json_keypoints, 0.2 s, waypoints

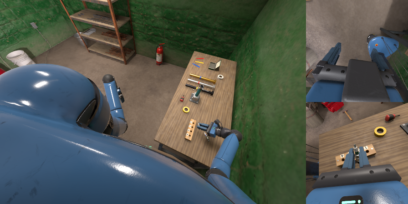R 513 -136 119, 8 81 -58, 100 -10 0, 17. L 361 545 178, 0 0 -100, 0 -100 0, 94. Base. Camera 89 36 918, 45 27 -85, 52 -86 0
{"right": {"points": [503.4, -232.7, 189.2, 494.7, -133.9, 119.2, 531.7, -137.6, 119.3]}, "left": {"points": [361.1, 544.6, 297.7, 361.0, 487.6, 177.7, 361.0, 601.6, 177.7]}, "base": [0.0, 0.0, 0.000]}

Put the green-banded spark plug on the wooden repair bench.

{"right": {"points": [523.7, -229.3, 202.0, 514.5, -142.3, 119.2, 535.0, -142.5, 119.3]}, "left": {"points": [361.3, 544.6, 297.6, 361.2, 487.6, 177.6, 361.2, 601.6, 177.6]}, "base": [0.1, -0.1, 0.001]}
